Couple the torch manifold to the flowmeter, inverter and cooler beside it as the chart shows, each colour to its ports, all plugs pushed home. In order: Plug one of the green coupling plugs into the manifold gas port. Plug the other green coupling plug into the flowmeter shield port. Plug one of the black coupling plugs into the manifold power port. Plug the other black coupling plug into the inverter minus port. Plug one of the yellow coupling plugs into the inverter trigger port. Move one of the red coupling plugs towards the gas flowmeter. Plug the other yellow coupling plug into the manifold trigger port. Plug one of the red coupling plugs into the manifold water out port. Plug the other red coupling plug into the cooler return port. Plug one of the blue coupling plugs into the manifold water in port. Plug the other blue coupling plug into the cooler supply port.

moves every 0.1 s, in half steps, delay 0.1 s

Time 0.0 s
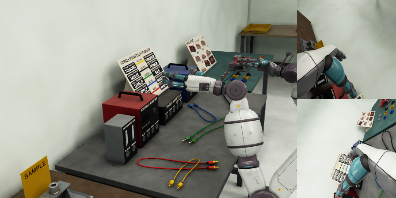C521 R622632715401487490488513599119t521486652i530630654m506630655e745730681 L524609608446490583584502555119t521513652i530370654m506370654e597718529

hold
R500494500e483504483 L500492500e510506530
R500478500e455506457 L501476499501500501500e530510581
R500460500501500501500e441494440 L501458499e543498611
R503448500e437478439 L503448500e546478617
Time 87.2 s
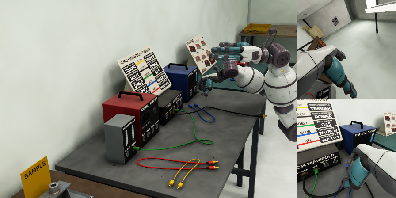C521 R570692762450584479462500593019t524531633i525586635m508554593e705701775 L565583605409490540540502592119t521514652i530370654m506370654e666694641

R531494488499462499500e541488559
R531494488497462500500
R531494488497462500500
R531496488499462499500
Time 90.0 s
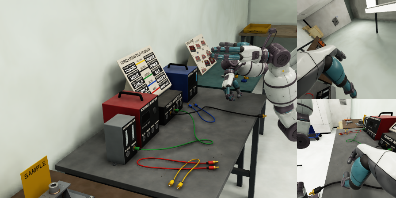C521 R621696740539585463429502429019t524531633i525586635m508554593e719674822 L565583605409490540540502592119t521514652i530370654m506370654e666694641

R531514488500462500500
R531516488501462499500
R529516487501462499500
R529516487501462499500
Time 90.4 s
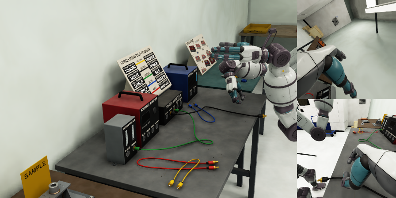C521 R628699738547585476451502413019t524531633i525586635m508554593e714675820 L565583605409490540540502592119t521514652i530370654m506370654e666694641

R531518488500464497500
R531520488500464497500
R531520488500466500500
R528518488500470500500
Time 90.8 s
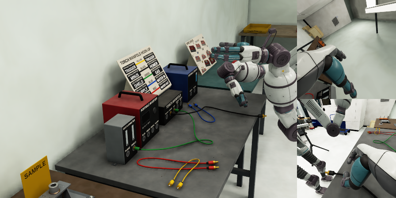C521 R635703736552585490477502403019t524531633i525586635m508554593e709676817 L565583605409490540540502592119t521514652i530370654m506370654e666694641

R532522489501482499500
R531522491
R521514495
hold
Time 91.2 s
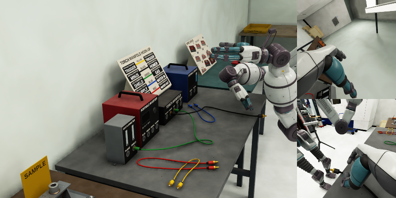C521 R642708734553585496488503401019t524531633i525586635m508554593e709677816 L565583605409490540540502592119t521514652i530370654m506370654e666694641

hold
hold
hold
R500500500
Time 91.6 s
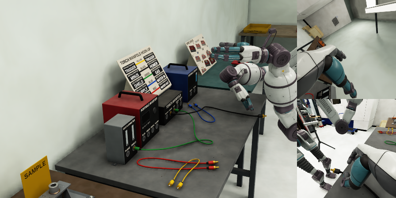C521 R642708734553585496487503401019t524531633i525586635m508554593e710677816 L565583605409490540540502592119t521514652i530370654m506370654e666694641

R508506500
R523512497
R534520494499498501500
R539526494
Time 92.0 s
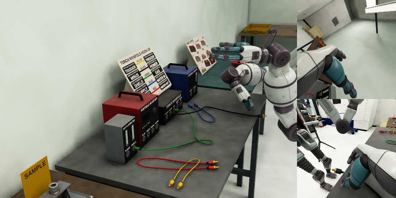C521 R645709733553585496488503401019t524531633i525586635m508554593e712678816 L565583605409490540540502592119t521514652i530370654m506370654e666694641

R539532494
R537536494501498501500
R530536495
R518532498
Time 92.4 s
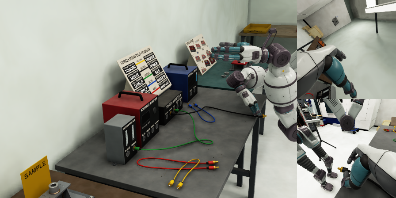C521 R654718732552585497489503401019t524531633i525586635m508554593e720679818 L565583605409490540540502592119t521514652i530370654m506370654e666694641

R510528498499500501500
R504522499
R501514499
R500506500
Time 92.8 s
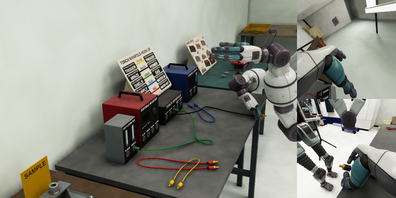C521 R655722732552586496489502401019t524531633i525586635m508554592e722680817 L565583605409490540540502592119t521514652i530370654m506370654e666694641

Rt500500501
Rm500501501
hold
Rt499503500i500497500
R500504503t499505500i500495500m500500501
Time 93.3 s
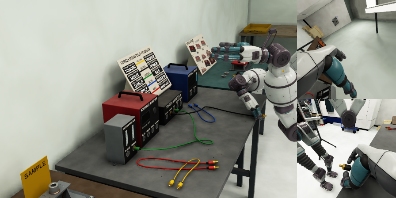C521 R655722732551586497489503401018t525531633i525586635m509554592e722680817 L565583605409490540540502592119t521514652i530370654m506370654e666694641

hold
Ri501495500
Ri501495500
Rt499502500i501495500
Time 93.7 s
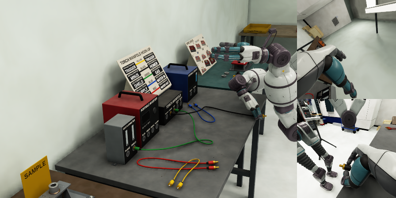C521 R655722732551586497489503401012t525535633i526580635m509554593e722680818 L565583605409490540540502592119t521514652i530370654m506370654e666694641

Rt499502500i500495500
Rt499503500i500495500
Rt499504500i500501500
R500504503t500504498i501496498m500500499
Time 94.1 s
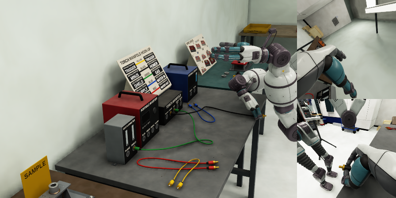C521 R655722732551586497489503401008t525536634i526575636m509554593e722680818 L565583605409490540540502592119t521514652i530370654m506370654e666694641

Rt500508496i502491496m500500496
R501502501t500512494i502487494
R501498501m500500496
R499490501i502489495m500500496
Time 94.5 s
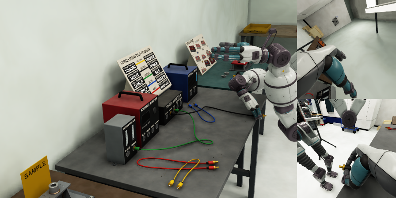C521 R656722732551586497489503401006t525538633i527574635m509555589e722680818 L565583605409490540540502592119t521514652i530370654m506370654e666694641

R496480501t500508497i501492497m500500496
R490464502t501505498i501495498m500500496
R483450500m500500496
R470442496t501505498m500500496
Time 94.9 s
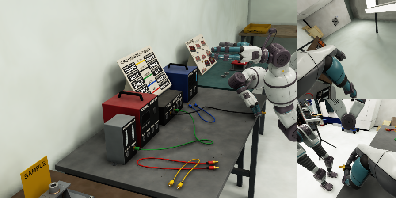C521 R654715732551586497489502401007t524537633i527574635m509555584e720678819 L565583605409490540540502592119t521514652i530370654m506370654e666694641

R457442492m500500496
R460454492
R479478496m500501497
hold
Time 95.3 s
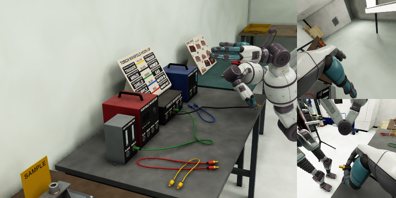C521 R646706731551586497489502401007t524537633i527574635m509555579e712677817 L565583605409490540540502592119t521514652i530370654m506370654e666694641

R503500500500498500500
hold
hold
hold
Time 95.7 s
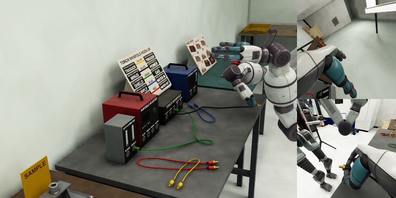C521 R647705731552586497490502401007t524537633i527574635m509556578e711677817 L565583605409490540540502592119t521514652i530370654m506370654e666694641

hold
hold
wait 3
B500502499
B501505499
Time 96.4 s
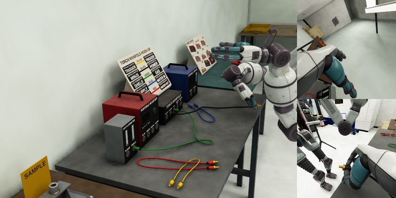C521 R647706731552586497490502401007t524537633i527574635m509556578e712677816 L565583605409490540540502592119t521514652i530370654m506370654e666694640

B502508498
B503510497
R499500499 B503513496
B503515495
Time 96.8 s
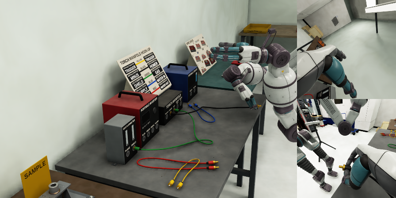C521 R646706728552586496489502401007t524537633i527574635m509556578e711677812 L563583603409490540540502591119t521514652i530370654m506370654e664694637

B504517494
B505520493
B505523493
B505525492
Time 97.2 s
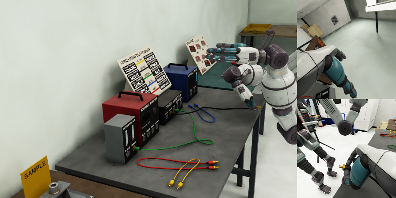C521 R644705724551586496488502401007t524537633i527574635m509556578e711677807 L560583600410490542542502591119t521514652i530370654m506370654e662694632

B506526492
B507528491
B507530490
B508532490
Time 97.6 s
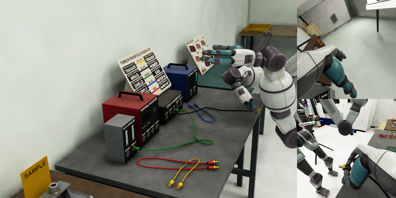C521 R642705715551586494485502401007t524537633i527574635m509556578e710677797 L554583593411490544544502590119t521514652i530370654m506370654e657694623

B508534489
B508535489
Rt500507498i501494498 B508536488
Rt500508497i501493497 B509537488
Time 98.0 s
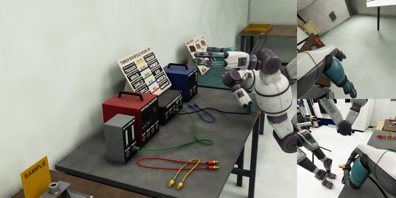C521 R637706703551586492482502402007t524537633i527574635m509556578e709677780 L545583584412490547547502588119t521514652i530370654m506370654e648694609

Rt501509496i502491496 B509538488
Rt501510496i502490496 B509539488
Rt502512495i502489495 B509539487
Rt501512495 B510539487
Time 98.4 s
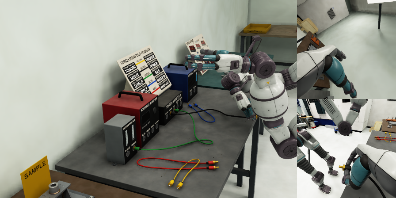C521 R633706692551586491478502402007t524538633i527573635m509556578e708677769 L537583577414490550550502586119t521514652i530370654m506370654e642694600

Rt501510496i501492496 B510540487
Rt501507497i501494497 B509540488
Rt501509497i501493497 B509540488
Rt501510496i501492496 B509539487
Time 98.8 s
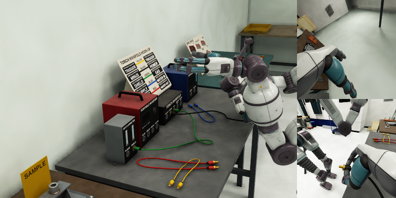C521 R627706678550586489474502403007t524537633i527574635m509556578e704677750 L526583567416490554554502584119t521514652i530370654m506370654e630694584

Rt501511495i501490495 B509538487
Rt501512495i502489495 B509538488
B509537488
B509536488
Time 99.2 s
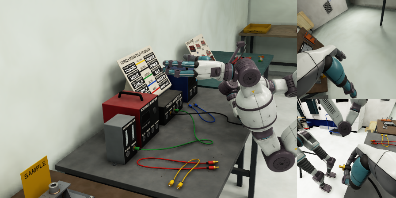C521 R622706668550586487471502404006t524538633i527573635m509556578e702677739 L518583560418490557557502582119t521514652i530370654m506370654e623694575

B508535489
B508533490
B507531490
B507530490
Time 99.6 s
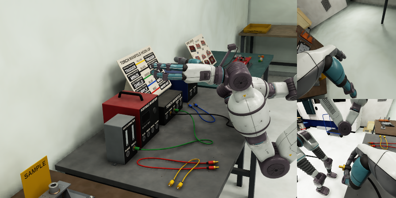C521 R615705656549586485467502406006t524538633i527573635m509556578e698677723 L507583552420490560560502580119t521514652i530370654m506370654e613694563

B507528491
B506526492
B505524492
B505522493
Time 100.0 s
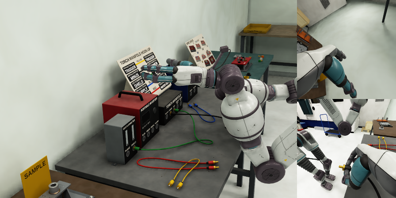C521 R611706648549586484465502406006t524538633i527573635m509556578e695677713 L499583547422490562562502578119t521514652i530370654m506370654e606694555

B505519494
B504517495
B503515495
B503512496
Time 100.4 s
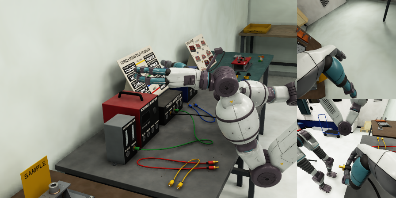C521 R608706643549586483463502407006t524538633i527573635m509556578e694677708 L495583544423490563563502577119t521514652i530370654m506370654e602694551

B502509497
B501507498
B501504499
hold
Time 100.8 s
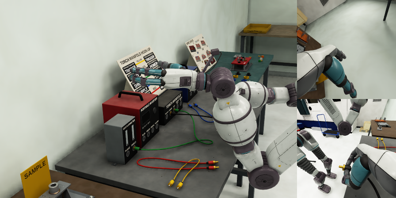C521 R606706640549586482462502407006t524538633i527573635m509556578e693677704 L492583542424490564564502577119t521514652i530370654m506370654e599694548

hold
hold
hold
hold
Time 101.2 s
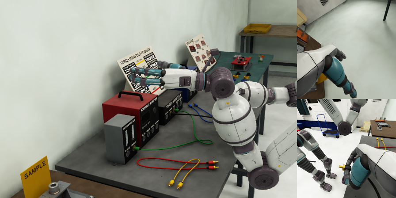C521 R606706640549586482462502407006t524538633i527573635m509556578e692677704 L492583543424490564564502577119t521514652i530370654m506370654e599694548

hold
hold
hold
R490496502500506500500t502515493i502488494
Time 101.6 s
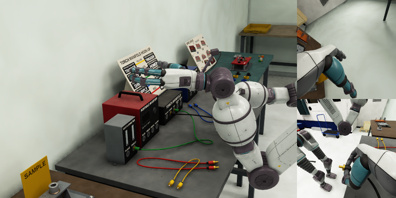C521 R606706640549586482462502407006t524538633i527573635m509556578e692677704 L492583542424490564564502577119t521514652i530370654m506370654e599694548

R480492503501514501500t502517492i502486493
R473490505503524500500t502518492
R473492505503532500500t502519491i503484492
R475492503504534501500
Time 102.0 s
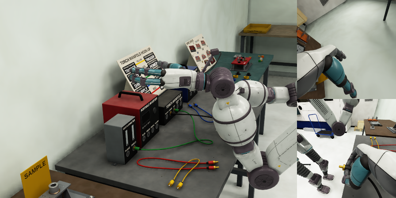C521 R600704641545586476447504415006t524538633i527573635m509556578e694677704 L492583542424490564564502577119t521514652i530370654m506370654e599694548

R475490503506536500500
R475490503504538499500
R473494505503538500500
R472494503504536501500
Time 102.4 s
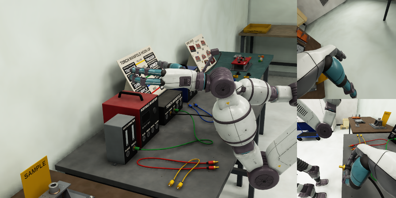C521 R594702641538586467426507433006t524538633i527573635m509556578e698677705 L492583542424490564564502577119t521514652i530370654m506370654e599694548

R472492503504536501500
R472494503504538499500
R472496503504538499500
R470494502503536500500
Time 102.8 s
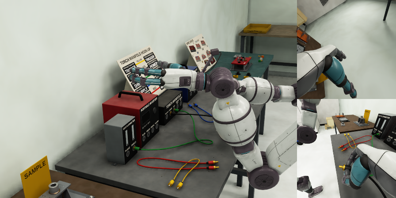C521 R588701642529587460411510456006t524538633i527573635m509556578e701677704 L492583542424490564564502577119t521514652i530370654m506370654e599694548

R470494502503536500500
R470494502504538499500
R470496502504538499500
R470496502503536497500
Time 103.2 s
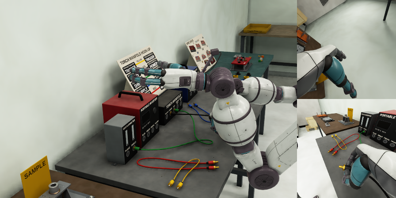C521 R581700642520587456403512479006t524538633i527573635m509556578e702679703 L492583542424490564564502577119t521514652i530370654m506370654e599694548

R470496502503536497500e493522479
R469496501503538497500
R469498501503538497500
R468498502503536497500
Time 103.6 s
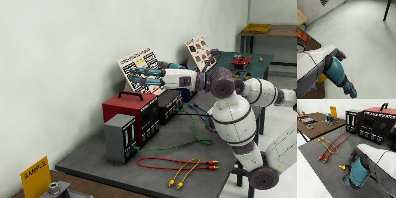C521 R573699643508587452402515510006t523538633i527573635m509556578e700684698 L492583542424490564564502577119t521514652i530370654m506370654e599694548

R468500502504536496500
R469500501504538496500
R468498502503538497500
R466498501503536497500
